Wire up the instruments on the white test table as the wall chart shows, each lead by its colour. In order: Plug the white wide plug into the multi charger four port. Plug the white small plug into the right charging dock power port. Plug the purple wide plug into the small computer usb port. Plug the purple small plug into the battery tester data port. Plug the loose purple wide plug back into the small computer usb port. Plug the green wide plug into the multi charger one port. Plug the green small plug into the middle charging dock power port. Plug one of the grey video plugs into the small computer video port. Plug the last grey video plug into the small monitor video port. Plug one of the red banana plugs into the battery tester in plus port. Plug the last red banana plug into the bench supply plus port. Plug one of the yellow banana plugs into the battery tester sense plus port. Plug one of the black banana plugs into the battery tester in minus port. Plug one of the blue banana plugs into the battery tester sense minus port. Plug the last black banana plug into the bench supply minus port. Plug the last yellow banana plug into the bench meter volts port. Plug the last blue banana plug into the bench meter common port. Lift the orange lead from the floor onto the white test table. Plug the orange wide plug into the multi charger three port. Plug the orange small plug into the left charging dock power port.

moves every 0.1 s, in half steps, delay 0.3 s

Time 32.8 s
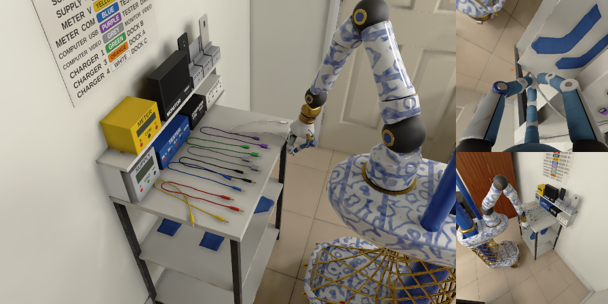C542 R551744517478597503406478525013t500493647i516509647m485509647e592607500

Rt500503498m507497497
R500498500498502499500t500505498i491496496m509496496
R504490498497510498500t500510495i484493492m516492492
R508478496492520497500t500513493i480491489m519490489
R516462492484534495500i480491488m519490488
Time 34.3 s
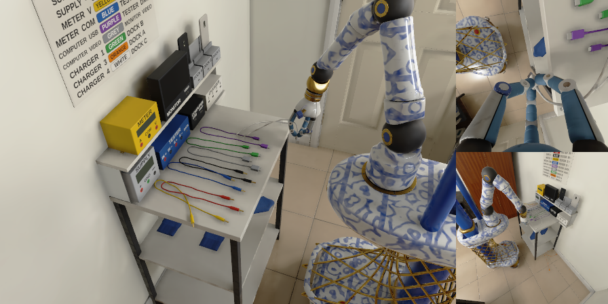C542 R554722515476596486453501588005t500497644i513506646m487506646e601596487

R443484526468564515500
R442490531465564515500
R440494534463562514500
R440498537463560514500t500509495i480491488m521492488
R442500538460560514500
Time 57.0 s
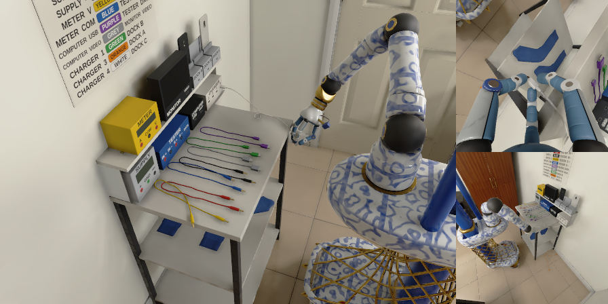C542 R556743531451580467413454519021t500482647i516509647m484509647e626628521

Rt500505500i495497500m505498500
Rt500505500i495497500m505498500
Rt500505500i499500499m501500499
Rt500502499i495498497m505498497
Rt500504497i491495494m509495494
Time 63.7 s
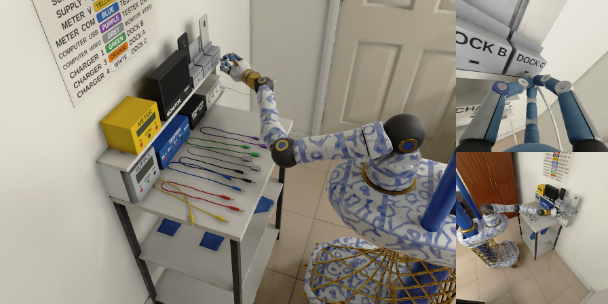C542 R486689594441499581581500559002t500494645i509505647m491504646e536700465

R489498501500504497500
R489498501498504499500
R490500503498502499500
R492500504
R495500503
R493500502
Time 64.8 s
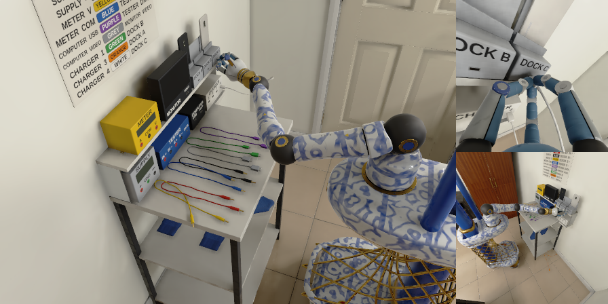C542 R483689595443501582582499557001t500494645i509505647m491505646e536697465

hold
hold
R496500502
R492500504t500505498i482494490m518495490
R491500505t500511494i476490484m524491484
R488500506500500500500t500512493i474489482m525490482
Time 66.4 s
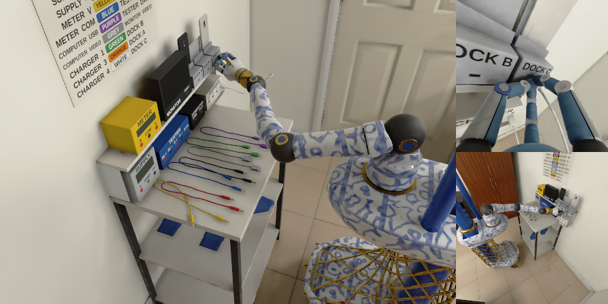C542 R480689596444501583583500556000t500499642i509504646m492503645e535696466

R499500502t500501500i499499500m501499500
R502498501t500499500i501500500m499500500
R502498501t500499500i501501500m499501500
R504498501t500498499i501501499m499501499
R507498498t500498499i502501499m499502499
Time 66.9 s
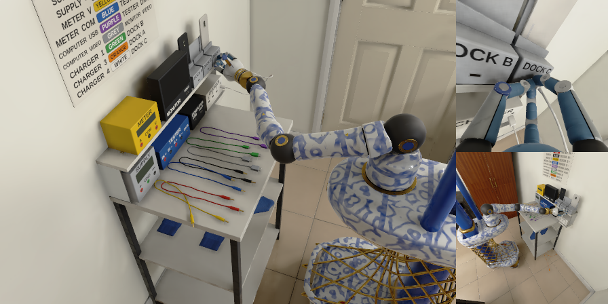C542 R480689596444500583583500556000t500499643i509504646m491504646e536697466

R508498493t500488501i507505500m494505500
R512498489t500480503i509506501m489508501
R517500482t500485503m491506501
R520500475m496503500
R523500467t500498501i501502500m500501500
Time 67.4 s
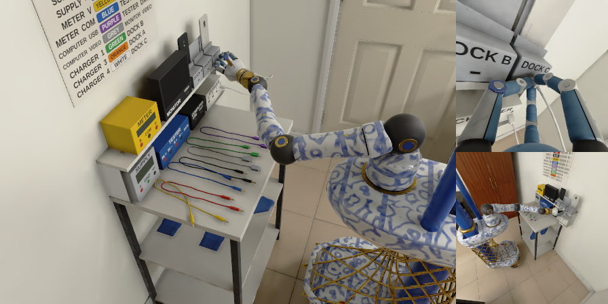C542 R482689596444500583583500556007t500493643i513506646m487506645e536697465

R530500460
R532498454
R533498449
R528498458495500503500e496494456
R517498478484502513500e487464472
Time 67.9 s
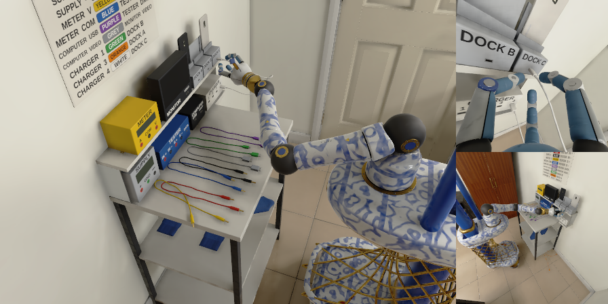C542 R488689587443500582582500557029t500477646i519511647m480512646e535700457

R508500493469502526500
R507500495454502538500
R509500492445504546500
R512504489443506549500
R513506487443508549500
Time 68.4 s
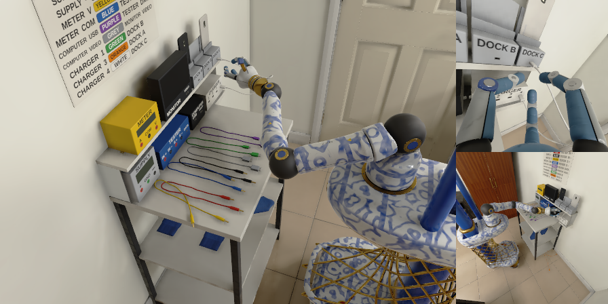C542 R493689580443505582581519555029t500477646i519511647m480512646e533695448

R516506487441510548500e501368508
R516508487441512548500e510368516
R517510485444512548500e518380519
R517512485444516548500
R517514482443518546500
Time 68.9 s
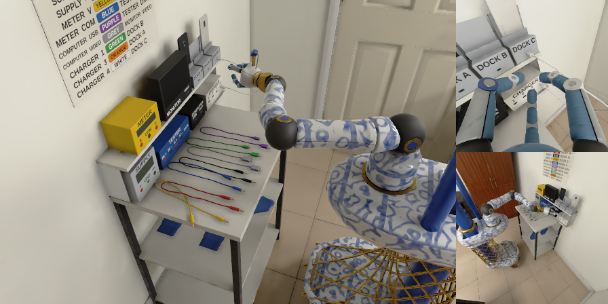C542 R496691577443521579562574525029t500477646i519511647m480512646e530665447

R518514481444520545500
R517514478444522545500
R516516477444526542500
R516516474445528540500
R517516472443530539500
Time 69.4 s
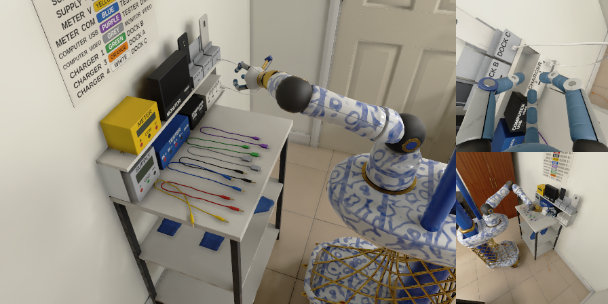C542 R501695572443535574523594474029t500477646i519511647m480512646e536637453

R515516468444532538500
R516516464444536535500
R516516461445540533500
R516516461447542532500
R515516458448544527500
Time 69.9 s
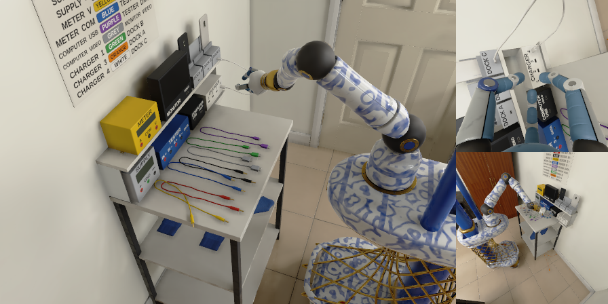C542 R505699564447550569477570432029t500477646i519511647m480512646e549617459

R515514456447548524500
R517514452448550520500
R520514449449552519500
R521512448450554514500
R522510446450556511500
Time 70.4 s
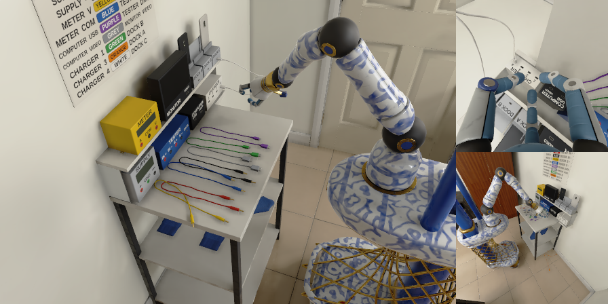C542 R509704552458568560434523429029t500477646i519511647m480512646e562605464

R524508445448556507500
R526506442449556503500e520490503
R527504440449556500500e511494499
R527504437451556497500
R529502438452558493500
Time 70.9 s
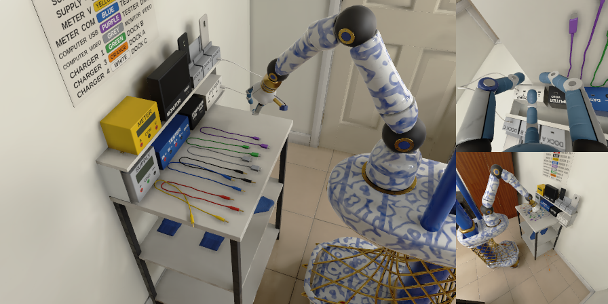C542 R516707538476588542406489468029t500477646i519511647m480512646e572599466

R529502441456554491500
R524500450463546489500
R517502465475530490500
R508502483488514493500
R504502495495504496500
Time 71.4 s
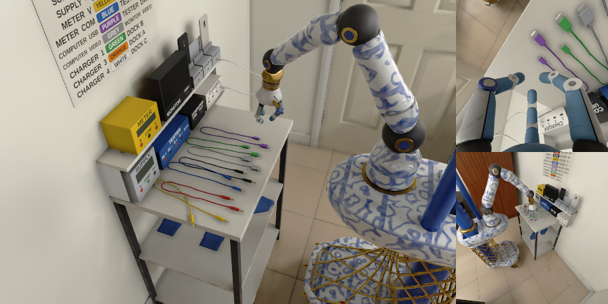C542 R524708520493599511403491522029t500477646i519511647m480512646e573598465

hold
hold
R502500497496504499500
R505500491494508498500
R503500492495506496500
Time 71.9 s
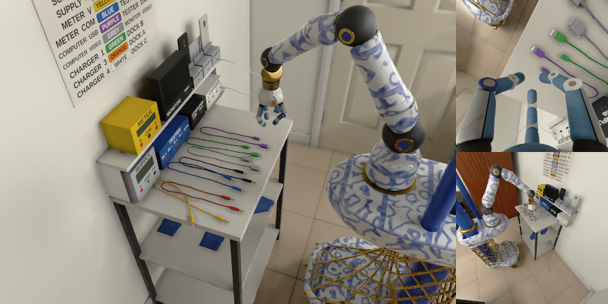C542 R526708517499600503405498532029t500477646i519511647m480512646e572599466

R502498497498502499500
hold
R500500500
hold
hold
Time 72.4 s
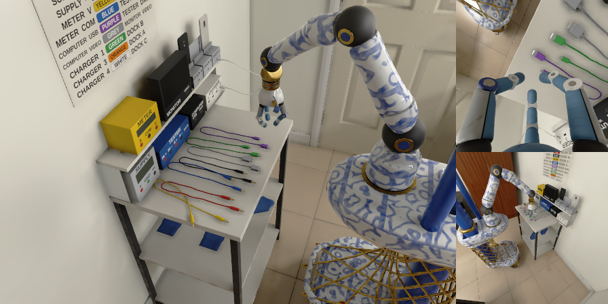C542 R526708515500600500407500536029t500477646i519511647m480512646e572599466

hold
R498500499
hold
hold
hold
R499514492
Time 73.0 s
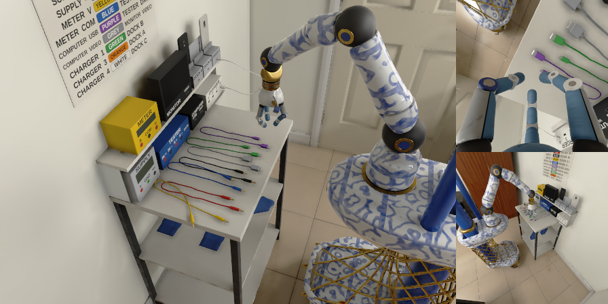C542 R526708515500600500407500536029t500477646i519511647m480512646e572599466

R497530482500502500500
R494546475
R496554473
R495558478500502500500
R497560482
R497552490
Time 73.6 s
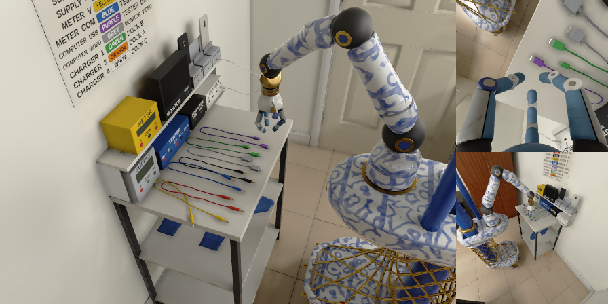C542 R526713512500600500407500537029t500477646i519511647m480512646e569600466

R499542494
R501528498
R500516500
R500506500
hold
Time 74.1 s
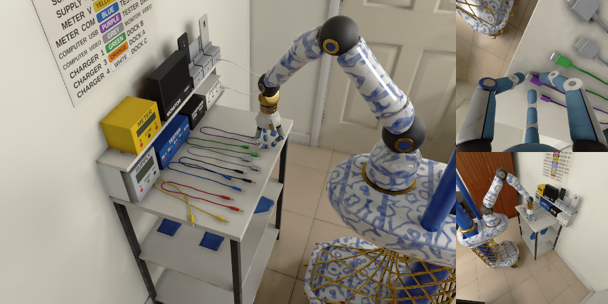C542 R525728508500600499407501538029t500477646i519511647m480512646e563606468

hold
hold
R500502500503500500500
hold
hold
R500502500
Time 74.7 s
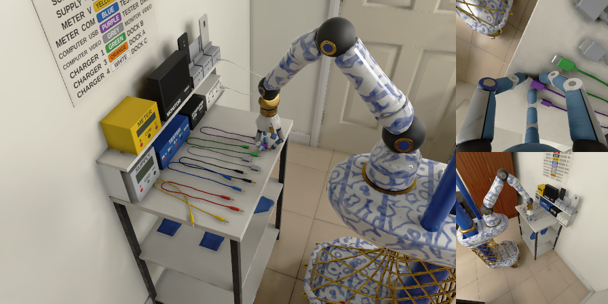C542 R525730508500600499407500538029t500477646i519511647m480512646e562607468

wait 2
Rt500504500i497498500m504498500
hold
Rt500504500m504498500
Rt500504500i497498500m504497500
Rt500504500i497498500
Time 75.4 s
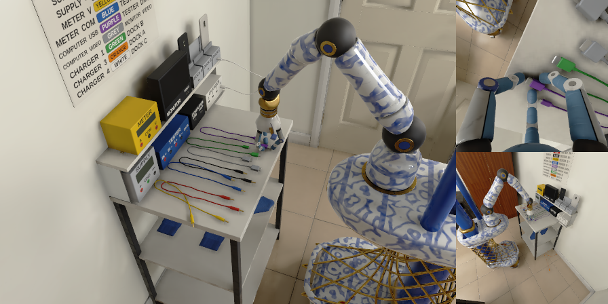C542 R525730508500600501407500538028t500478646i519511646m481511646e562607468

R500500500t500504500i497498500m504497500
Rt500500501i501500500m501500500
Rt500502499i496498498m505497498
Rt500504498i493496497m507496496
Rt500504497
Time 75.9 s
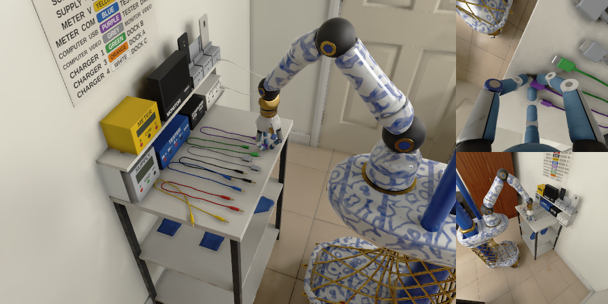C542 R525730508500600501407500538018t500484647i515509647m486508647e562607468

Rt500505498i493497497m507497497
Rt500503499i493498497m508498497
R500502500i493497497m507497497
hold
hold
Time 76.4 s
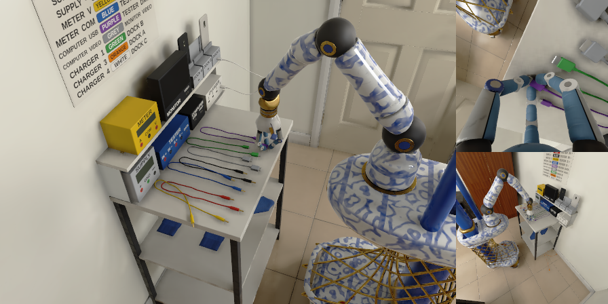C542 R525730508500600501407500538013t500487645i515507646m487506646e562607468

R503494500
R508488499
R525484494
R544484489
R561488485
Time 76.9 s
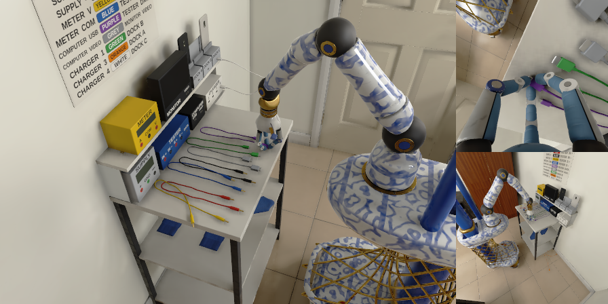C542 R525730508500600501407500538012t500489644i514506646m486505646e562606468

R569494484
R572502483498498499500
R571508482
R565512483
R555514482
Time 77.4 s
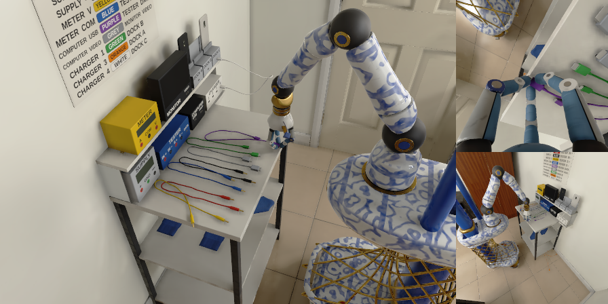C542 R537727505500600501407499538011t500489645i514506646m486505646e570600466

R538512487
R522510492
R510506497
hold
hold
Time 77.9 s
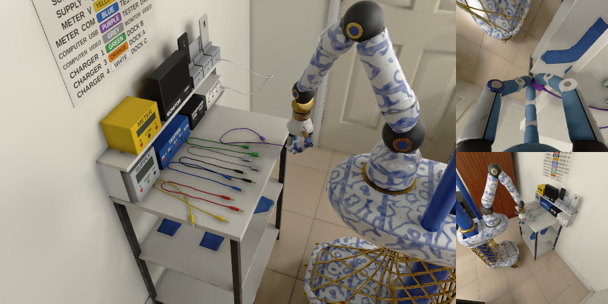C542 R552729501500600500407500537011t500489645i514506646m487505646e577597467

hold
Ri494499498
hold
hold
Ri493499497
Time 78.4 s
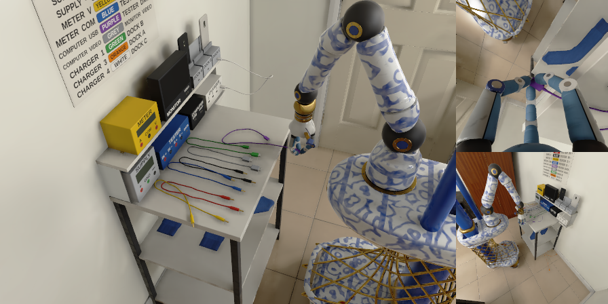C542 R553730500500600500407500537011t500489645i514506646m487505646e577597468

hold
hold
hold
hold
hold
